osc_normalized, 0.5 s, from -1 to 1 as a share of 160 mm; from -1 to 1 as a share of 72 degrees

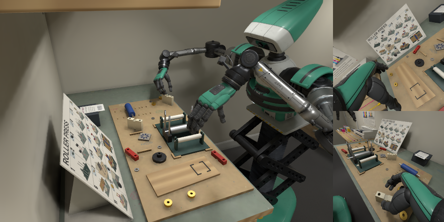R 460 -363 893, -25 44 -86, 87 49 0, 38, tips 15 20 124, 24 74 126, 6 73 125, -10 40 66, -22 39 60. L 558 237 1041, 0 0 -100, -100 0 0, 96, tips 15 12 123, 21 -106 124, 4 -106 125, -12 -107 122, -28 -104 102. Base. Camera 898 767 1415, -31 -82 -47, -94 35 1

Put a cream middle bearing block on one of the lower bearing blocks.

[0.008, 0.006, -0.209, 0.000, 0.000, 0.000, 0.36, -0.001, 0.032, 0.000, 0.000, -0.032, 0.000, 0.000, -0.025, 0.000, 0.000, 0.000, 0.000, 0.000, 0.000, 0.000, 0.000, 0.000, 0.000, 0.000, 0.000, 0.000, -1.00, 0.000, 0.000, 0.000, 0.000, 0.000, 0.000, 0.000, 0.000, 0.000, 0.000, 0.000, 0.000, 0.000, 0.000, 0.000, 0.000, 0.000, 0.000]
